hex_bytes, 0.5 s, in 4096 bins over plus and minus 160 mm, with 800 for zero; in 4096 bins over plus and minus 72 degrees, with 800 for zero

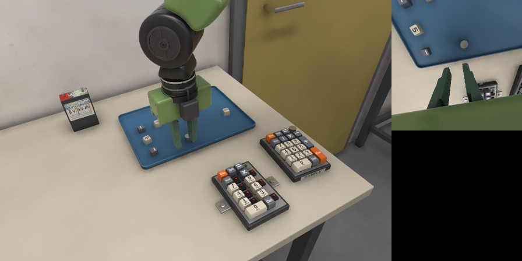R -44 409 443, 1 100 0, 87 0 49, 26. Base. Camera 452, -3 65 76, 100 5 0

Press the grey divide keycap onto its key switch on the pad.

D125E28348027FF7C9BFF800800800
